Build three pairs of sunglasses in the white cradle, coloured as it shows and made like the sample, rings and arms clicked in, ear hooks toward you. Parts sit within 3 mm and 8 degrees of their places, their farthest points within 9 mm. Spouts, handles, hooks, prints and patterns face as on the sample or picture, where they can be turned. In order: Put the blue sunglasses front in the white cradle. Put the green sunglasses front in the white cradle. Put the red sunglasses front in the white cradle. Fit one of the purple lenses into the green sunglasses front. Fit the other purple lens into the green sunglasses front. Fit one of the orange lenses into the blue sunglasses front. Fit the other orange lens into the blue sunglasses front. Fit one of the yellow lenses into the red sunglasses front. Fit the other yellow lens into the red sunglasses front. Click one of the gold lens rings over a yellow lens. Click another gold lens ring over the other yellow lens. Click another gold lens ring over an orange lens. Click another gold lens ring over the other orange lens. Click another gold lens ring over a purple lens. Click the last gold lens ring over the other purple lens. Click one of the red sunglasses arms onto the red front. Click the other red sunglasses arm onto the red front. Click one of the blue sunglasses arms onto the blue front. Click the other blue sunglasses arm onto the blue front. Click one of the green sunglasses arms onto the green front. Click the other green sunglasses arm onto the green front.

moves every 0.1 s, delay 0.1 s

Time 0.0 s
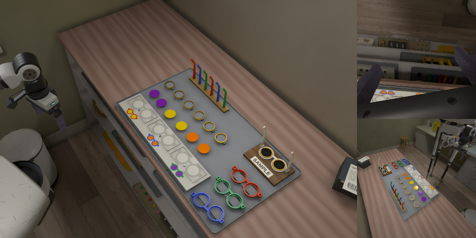C550 R392718435500600500419500559110e318683390

hold
B503502500
B511506500
B522513500
B533519500
B543525500
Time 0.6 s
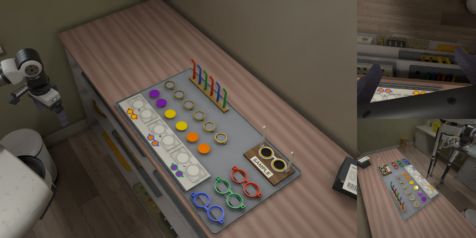C550 R393718442500600500419500559110e319683395

B551529500
B556533500
B559534500
B559534501
B557533501
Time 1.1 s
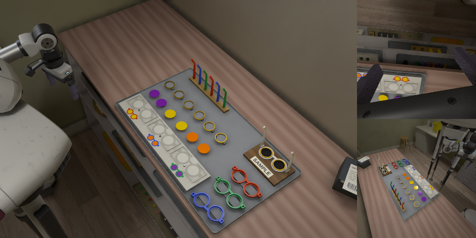C550 R397718473500600500419500559110e322683424

B552531500
B546527500
B538522500
B528516500
B517510500
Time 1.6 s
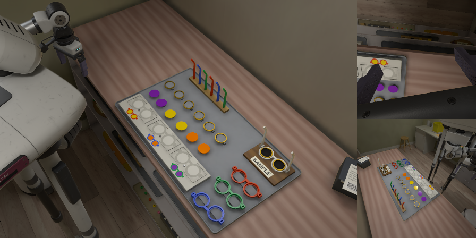C550 R399718501500600500419500558110e325683454

hold
hold
hold
hold
hold
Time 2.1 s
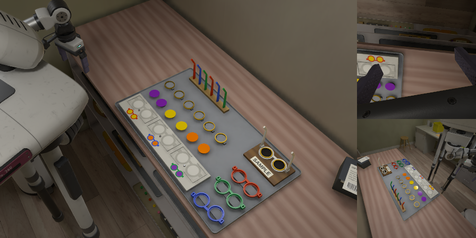C550 R400718504500600500419500558110e326683459

hold
hold
R503496497
R507493494
R513491488500501500500
R518491482500501500460
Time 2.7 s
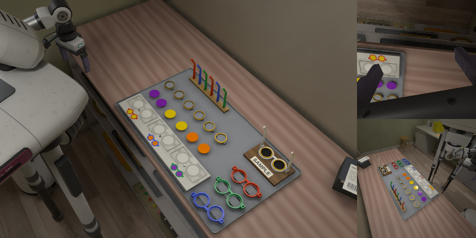C550 R401716503500600500419500558110e326682459

R525494477500501500460e507486504
R530498472500502500460e510491513
R532500470e512497522
R532501470e514496524
R533500470499502499460e517496528
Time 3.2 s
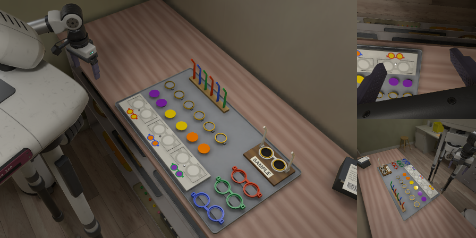C550 R415714490499600501420499560090e331677464

R533500469499502499460e521495530
R533500469499502500467e526496535
R533500469500502500500e532497539
R533500469e537499542
R533500469500502499500e542496540
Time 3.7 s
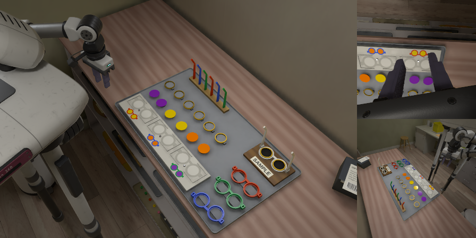C550 R431714475499600500422499563035e343675481

R533500470e545490533
R533500470499502500500e549490530
R533500469e555493529
R533500469499502500500e560496528
R533500469e563497524
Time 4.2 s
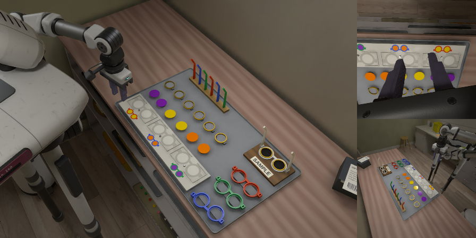C550 R449714458499600500424499565035e367670498

R532500469500502499500e565499520
R533500470e567501515
R533500470500502499500e568503510
R533501469e569505505
R533500469500502500500e568508501
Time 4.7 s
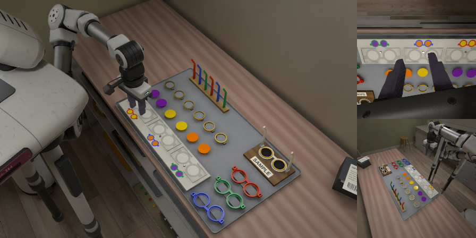C550 R466714442500600500426500567035e402670507

R533500469e567510495
R533500469499502500500e560507489
R532500469e557508486
R532501469500502499500e552505482
R533504469500502499500e547503479
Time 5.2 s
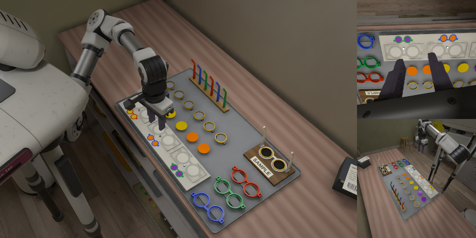C550 R483714427499600500428500569035e435673503

R533508470e548511478
R532516470500502500500e546515478
R532524469
R533530469500502499500
R533533469499502499500
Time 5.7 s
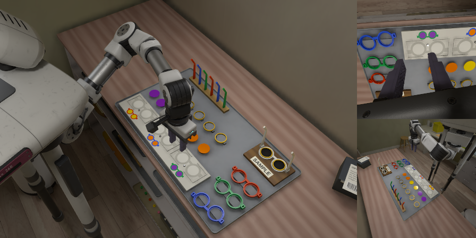C550 R500722411499600501430499571035e459678491

R533536470
R532537470500502499500
R532538470500502499500
R531538471500502499500
R526538476
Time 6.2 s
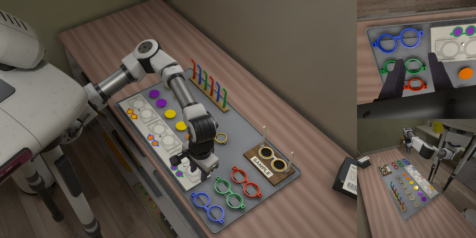C550 R516740395500600501432499574035e475685477

R521537481
R514536488499501500500
R508535494
R503531498
R501525499
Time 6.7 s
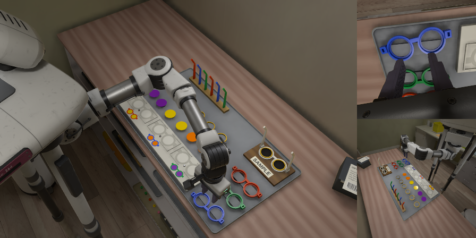C550 R524759388499600500433499575035e484695468

R500517500
R499511500
hold
hold
R501500500
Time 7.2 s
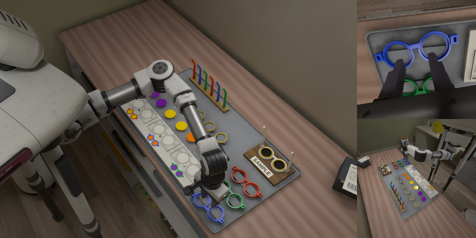C550 R524766388500600500433500575035e485699468

hold
R500502500
R500509500
R500516500500499500500
R500519500500498500500
R500518500500498500500
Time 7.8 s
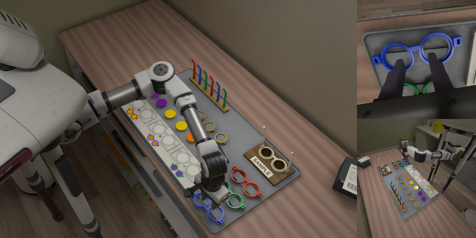C550 R525770388500600500433500574035e485701468

R500515500
R500510500500500500485
R499506500
hold
R500500500
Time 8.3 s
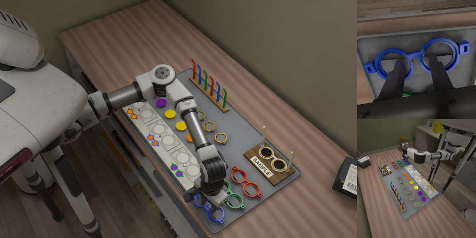C550 R524776388500600500432500573035e486704467

hold
hold
R500499500
R500494500
R500487500500499500497
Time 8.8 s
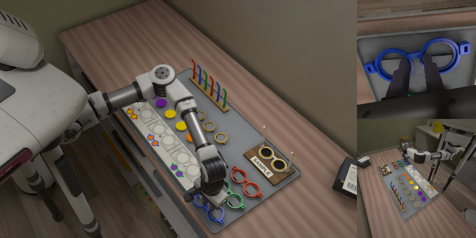C550 R525776388500600500432500573022e486704467

R499478501500498500500
R498473504500496500500
R495478511500489500496
R491488518500481500508
R487496525500472500500
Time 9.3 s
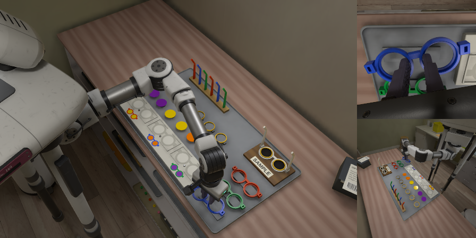C550 R523765391500600500424500565021e484698470

R483499531500465500500
R481500535500462500500
R481500535500461500500
R482500535500461501500
R482500535500461501500
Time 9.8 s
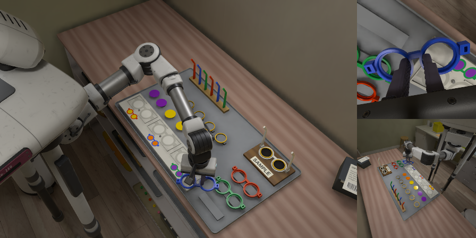C550 R514765407500600500400500508021e473693484

R481500535500461500500
R481500535500461500500
R482500535500461501500
R482500534500462501500
R481500534500462500500
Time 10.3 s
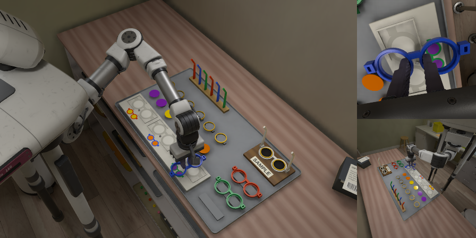C550 R505765425500600500418500442021e458688497

R481500535500461500500e464500521
R482500535500461501500e464508522
R482500535500461501500e462503519
R482500535501461500500e462496514
R481499535501461500500e460492511
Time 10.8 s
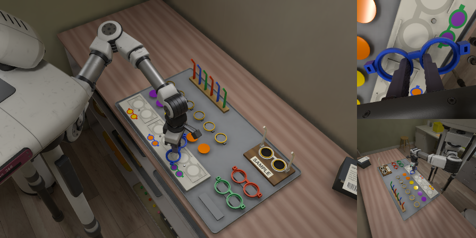C550 R495765443500600499474499403021e439688508

R482500535500462500500e459494510
R482500534500462500500e460508512
R483500532500464500500e462511511
R484501529500468501500e467505506
R489506522500476501500
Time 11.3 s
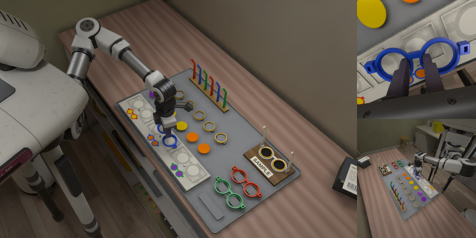C550 R486765460500600499539499408021e418688514

R493510514500485500500
R497512506500493500500
R499511502
R500508499
R500503500
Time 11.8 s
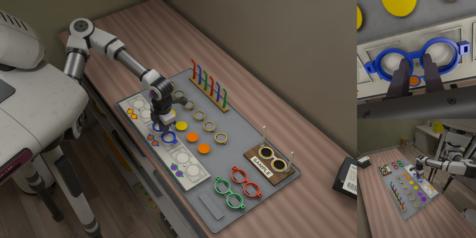C550 R483770465500600499556500417021e411690515

hold
hold
R499503500501499499500
R498505500
R498505500501499500500
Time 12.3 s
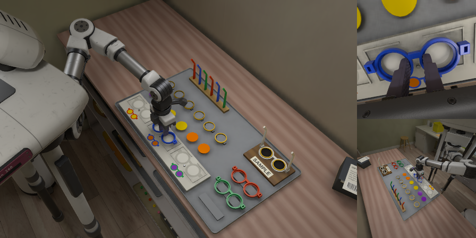C550 R483771465500600500557500418021e411690515

R500504501
R500504500
R500504500
R500503500
R500503500500500500511
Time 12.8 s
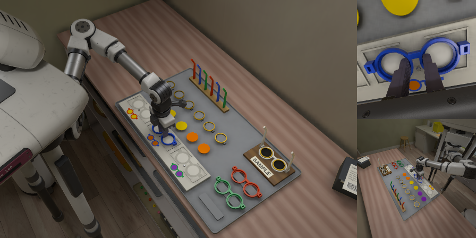C550 R483773465500600501557501418021e412691515

hold
R500501500
hold
hold
hold
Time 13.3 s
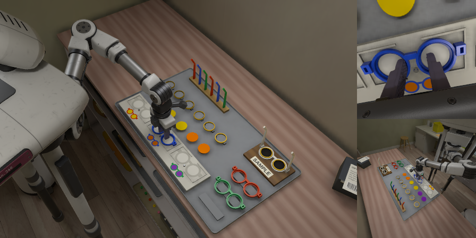C550 R483774464501600500557500418031e412691515

R498494503
R500488501
R504484495
R510484489500500500503
R519489480
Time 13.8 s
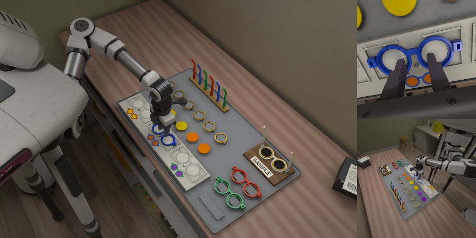C550 R484769464500600501557500418032e412689515

R527496471
R533500463
R536501460
R538500458
R538500458
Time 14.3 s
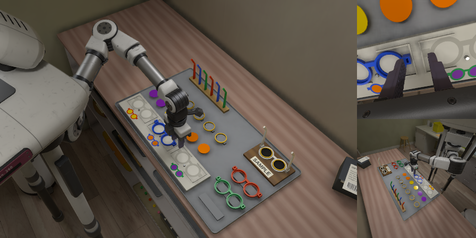C550 R499767447500600501557501418035e434688510

R538500458
R538500459
R538500458
R538500458
R538500458
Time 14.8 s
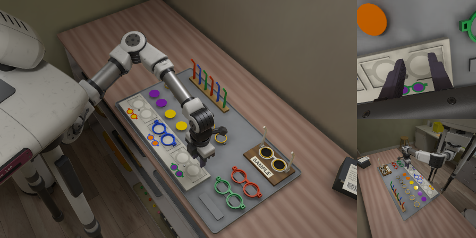C550 R519767426500600501557501418035e461690495

R538501459499500500500
R537501460
R535501462
R529503468
R522506476
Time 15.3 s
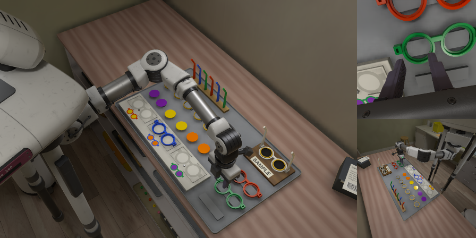C550 R537767405499600500557500418035e479694475

R513508486
R506509494
R502507499
hold
hold
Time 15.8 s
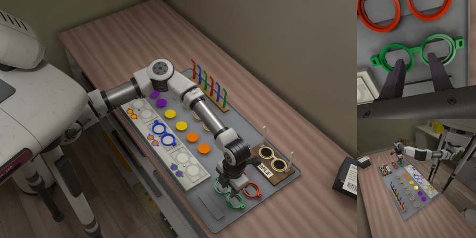C550 R542771400500600500557500418035e485698467

hold
R500506500
R501512500
R501514499
R500510499
R500505500
